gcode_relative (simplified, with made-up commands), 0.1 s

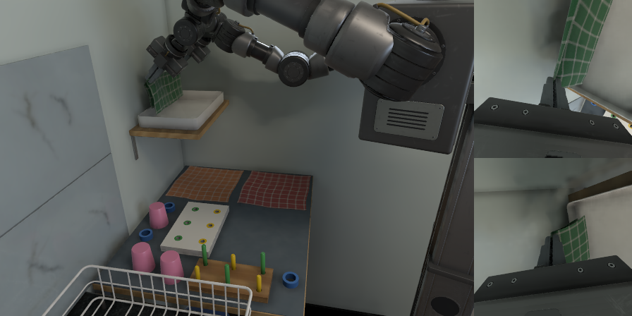R 837 -78 1305, 73 9 -67, -65 -21 -73, 3. L 772 129 1304, 74 9 -67, -64 -21 -73, 3. Base. Camera -3 888 1531, 48 -76 -44, -86 -52 -3

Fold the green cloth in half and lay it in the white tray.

T1 G91 G1 X2.1 Y0.3 Z-2.1 A0.0 B0.5 C-0.4 S4.1
T2 G91 G1 X2.2 Y0.2 Z-2.3 A-0.1 B0.5 C0.0 S5.5
